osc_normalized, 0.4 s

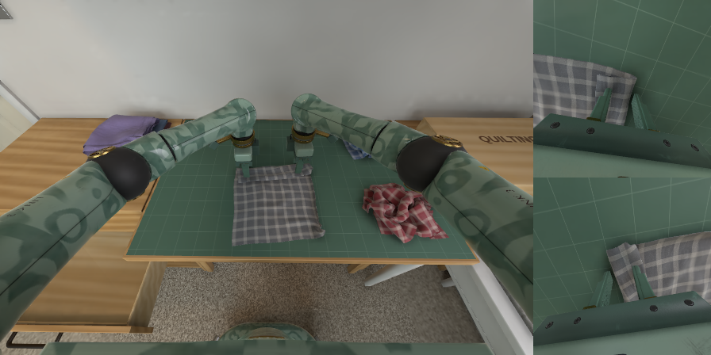R 610 -103 824, 0 1 -100, -100 -5 0, 36. L 594 68 822, 1 0 -100, 100 5 1, 36. Base. Head 0 52. Camera 159 0 1323, 62 0 -78, 0 -100 0

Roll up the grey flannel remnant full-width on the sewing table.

[0.002, 0.002, -0.032, 0.000, 0.000, 0.000, 0.34, 0.000, -0.001, -0.028, 0.000, 0.000, 0.000, 0.34, 0.000, 0.000, 0.000, 0.000, 0.000]
